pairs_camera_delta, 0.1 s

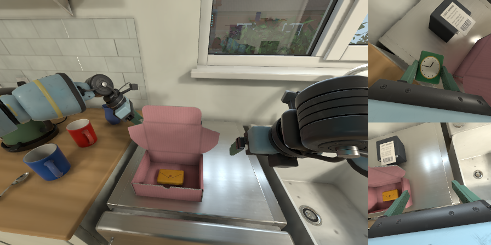R 187 78 344, 4 41 91, 100 5 -7, 107. L -186 1 577, 48 59 65, 38 53 -76, 55. Base. Camera 450, 0 -82 -57

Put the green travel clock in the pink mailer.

R: position x=+0 y=+0 z=+0 | L: position x=-17 y=-27 z=-50 rotation rx=-0.2 ry=-10.6 rz=-7.6 grip=-10 | base forward=+0 left=+0 turn_left=+0.0
